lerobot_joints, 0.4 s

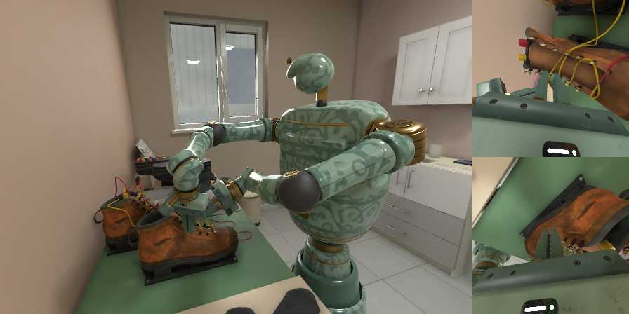R joints 102 5 -104 63 -123 112 -28, 557 -62 934, -4 -23 -97, 76 -64 12, 4. L joints 85 -5 -105 99 47 -111 49, 498 -125 936, 87 -17 -46, -45 8 -89, 12. Torso joints 298. Base. Camera 710 511 1280, -47 -85 -22, -87 49 -3
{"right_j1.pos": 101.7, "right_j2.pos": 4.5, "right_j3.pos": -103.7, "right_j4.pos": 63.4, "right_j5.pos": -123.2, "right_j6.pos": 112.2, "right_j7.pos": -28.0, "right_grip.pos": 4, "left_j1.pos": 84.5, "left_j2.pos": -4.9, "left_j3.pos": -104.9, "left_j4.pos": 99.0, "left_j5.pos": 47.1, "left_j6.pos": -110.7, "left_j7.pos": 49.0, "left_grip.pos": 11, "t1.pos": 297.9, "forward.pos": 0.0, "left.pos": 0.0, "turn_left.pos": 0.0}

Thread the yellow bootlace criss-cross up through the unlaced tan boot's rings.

{"right_j1.pos": 99.9, "right_j2.pos": 17.0, "right_j3.pos": -95.5, "right_j4.pos": 84.1, "right_j5.pos": -131.7, "right_j6.pos": 107.4, "right_j7.pos": 8.8, "right_grip.pos": 0, "left_j1.pos": 81.6, "left_j2.pos": -5.1, "left_j3.pos": -103.9, "left_j4.pos": 104.4, "left_j5.pos": 47.1, "left_j6.pos": -120.8, "left_j7.pos": 56.7, "left_grip.pos": 23, "t1.pos": 298.1, "forward.pos": 0.0, "left.pos": -0.1, "turn_left.pos": 0.0}
